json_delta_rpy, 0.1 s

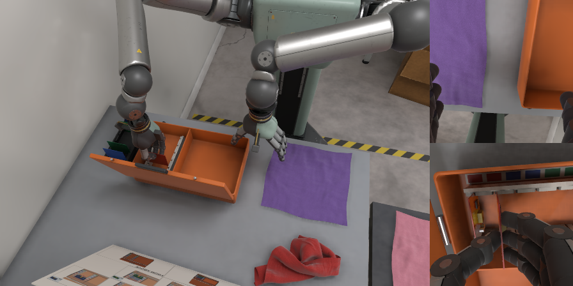R 557 -378 102, 1 0 -100, -100 -2 -1, 0, tips 0 -8 145, 23 7 146, 0 7 147, -23 7 147. L 483 -50 155, 0 0 -100, 0 -100 0, 126, tips 0 76 145, 23 -74 147, 0 -74 147, -23 -74 147. Base. Camera 959 26 896, -51 -23 -83, -29 95 -9

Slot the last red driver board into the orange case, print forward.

{"right": {"position": {"x": 0.8, "y": 0.2, "z": -0.3}}}
